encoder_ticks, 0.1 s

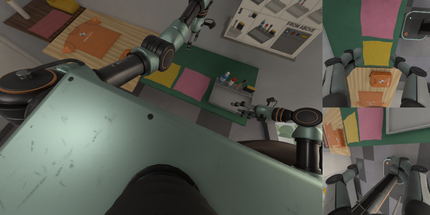R joints -3 45 107 81 -80 105, 441 -276 254, 17 61 -77, 0 -78 -62, 65, tips 0 -42 146, 12 40 147, -12 41 146. L joints 63 -14 44 -6 -106 10, 667 103 345, 1 0 -100, -100 0 -1, 65, tips 0 42 146, 12 -40 147, -12 -40 147. Torso joints 885. Base. Camera 97 24 817, 28 13 -95, 43 -90 0
2014,2562,3263,2966,1136,3243,65,0,-42,146,12,40,147,-12,41,146,2761,1892,2543,1975,837,2166,65,0,42,146,12,-40,147,-12,-40,147,885,0,0,2048

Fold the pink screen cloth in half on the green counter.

2019,2558,3255,2965,1131,3238,65,0,-42,146,12,41,147,-12,41,147,2769,1891,2525,1976,846,2169,65,0,42,146,12,-41,147,-12,-41,147,885,-10,23,2015
